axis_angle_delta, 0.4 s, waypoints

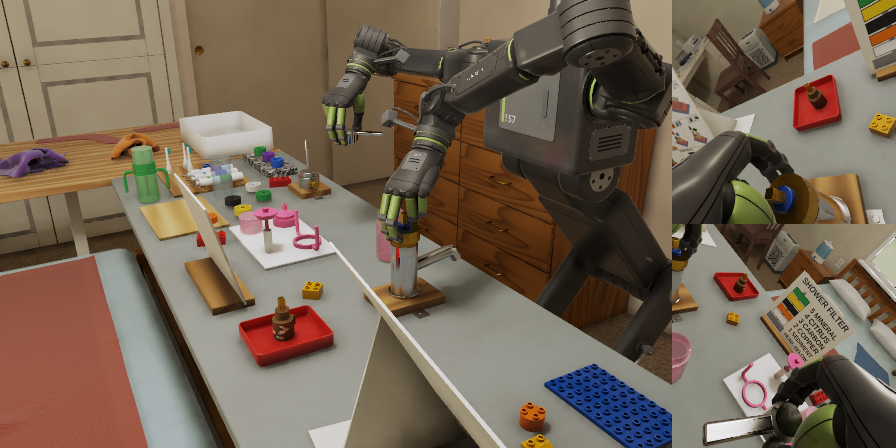R 394 -235 223, 1 0 -100, 92 40 1, 30, tips 15 23 124, 24 68 125, 7 68 125, -10 43 56, -22 42 50. L 464 116 142, 0 0 -100, -90 -44 0, 45, tips 16 -16 124, 24 -76 125, 5 -76 125, -10 -43 56, -22 -42 51. Base. Camera 975 949 546, -39 -84 -37, -90 43 -4

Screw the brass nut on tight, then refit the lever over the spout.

right position: 0.1 0.0 0.0; gripper: 1.5; thumb: 0.3 2.8 -0.9; index: -0.3 -1.3 -0.3; middle: -0.1 -1.4 -0.6; ring: 0.0 0.0 0.0; little: 0.1 -0.1 0.1
left position: 0.0 0.1 -0.2; rotation: 0.00 0.01 -1.00 48.3; gripper: 3.1; thumb: 0.3 -3.3 -0.8; index: -0.2 1.6 -0.4; middle: 0.1 1.6 -0.5; ring: 0.0 0.0 0.0; little: 0.1 0.1 0.1
base: 0.0 0.0 0.0
